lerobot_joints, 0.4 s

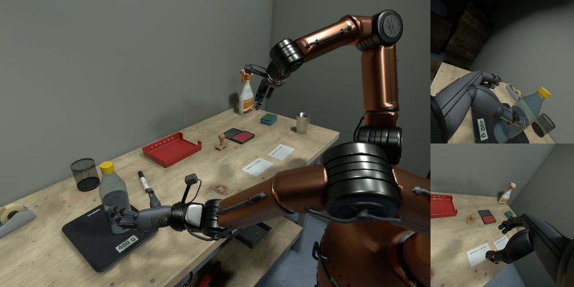R joints -53 -5 -39 115 -65 89 137, 369 -328 313, 29 -13 -95, -24 -97 6, 51, tips 12 8 104, 20 71 105, 5 71 105, -8 34 55. L joints -6 58 6 85 1 -47 63, 726 -1 189, 67 -74 -5, -74 -67 1, 81, tips 13 11 103, 18 -89 104, 3 -90 106, -11 -91 102. Torso joints 138. Camera 533 496 614, -2 -88 -48, -100 3 -2
{"right_j1.pos": -53.2, "right_j2.pos": -4.7, "right_j3.pos": -38.8, "right_j4.pos": 115.0, "right_j5.pos": -65.1, "right_j6.pos": 89.1, "right_j7.pos": 137.3, "right_grip.pos": 63, "right_thumb_x.pos": 12.3, "right_thumb_y.pos": 7.5, "right_thumb_z.pos": 104.1, "right_index_x.pos": 20.2, "right_index_y.pos": 70.6, "right_index_z.pos": 105.1, "right_middle_x.pos": 5.5, "right_middle_y.pos": 70.6, "right_middle_z.pos": 105.0, "right_ring_x.pos": -8.5, "right_ring_y.pos": 33.7, "right_ring_z.pos": 55.4, "left_j1.pos": -6.3, "left_j2.pos": 57.5, "left_j3.pos": 5.7, "left_j4.pos": 85.5, "left_j5.pos": 1.1, "left_j6.pos": -46.7, "left_j7.pos": 63.2, "left_grip.pos": 100, "left_thumb_x.pos": 12.7, "left_thumb_y.pos": 11.0, "left_thumb_z.pos": 103.1, "left_index_x.pos": 17.5, "left_index_y.pos": -88.7, "left_index_z.pos": 104.4, "left_middle_x.pos": 3.0, "left_middle_y.pos": -89.9, "left_middle_z.pos": 105.6, "left_ring_x.pos": -10.7, "left_ring_y.pos": -90.6, "left_ring_z.pos": 102.4, "t1.pos": 138.0}

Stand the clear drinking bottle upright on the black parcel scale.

{"done": true}
